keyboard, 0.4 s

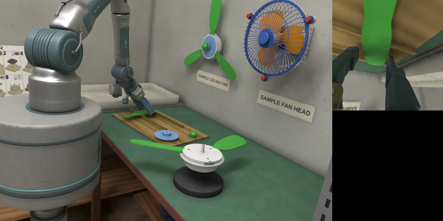R -81 441 1387, 37 79 50, -72 -9 68, 68. Camera 481, 3 31 95, 100 -10 0

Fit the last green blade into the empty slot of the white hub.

> f6
